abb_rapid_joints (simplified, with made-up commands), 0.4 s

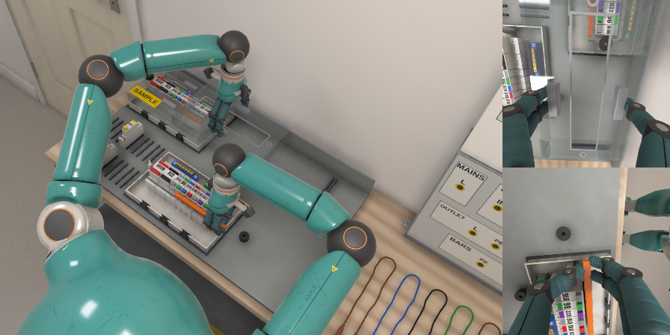R joints 128 32 -72 102 107 -91 -84, 370 74 87, -10 0 -100, -99 -6 10, 4, tips 0 -10 144, 12 11 147, -12 11 146. L joints 144 67 -104 77 -63 91 40, 589 242 170, 0 0 -100, 100 7 0, 103, tips 0 61 146, 12 -59 147, -12 -59 147. Torso joints 353. Base. Camera -75 -328 1126, 48 35 -80, 65 -76 6
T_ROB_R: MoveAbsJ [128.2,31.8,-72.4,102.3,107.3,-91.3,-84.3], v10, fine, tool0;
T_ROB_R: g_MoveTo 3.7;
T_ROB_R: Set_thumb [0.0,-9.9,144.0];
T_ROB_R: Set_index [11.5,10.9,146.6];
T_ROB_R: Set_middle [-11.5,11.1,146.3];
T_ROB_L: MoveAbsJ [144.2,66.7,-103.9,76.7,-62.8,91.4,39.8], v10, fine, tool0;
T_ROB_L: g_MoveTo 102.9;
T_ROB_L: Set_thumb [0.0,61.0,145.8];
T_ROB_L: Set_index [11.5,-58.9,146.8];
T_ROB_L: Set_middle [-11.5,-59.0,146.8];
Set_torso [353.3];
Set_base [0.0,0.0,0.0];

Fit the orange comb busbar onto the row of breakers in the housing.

T_ROB_R: MoveAbsJ [127.9,32.0,-72.6,102.9,107.0,-91.0,-83.6], v10, fine, tool0;
T_ROB_R: g_MoveTo 0.0;
T_ROB_R: Set_thumb [0.0,25.2,119.0];
T_ROB_R: Set_index [11.5,-24.0,125.6];
T_ROB_R: Set_middle [-11.5,-22.3,124.8];
T_ROB_L: MoveAbsJ [144.2,66.7,-103.9,76.7,-62.8,91.5,39.8], v10, fine, tool0;
T_ROB_L: g_MoveTo 88.3;
T_ROB_L: Set_thumb [0.0,8.7,138.1];
T_ROB_L: Set_index [11.5,-16.7,143.8];
T_ROB_L: Set_middle [-11.5,-16.8,143.8];
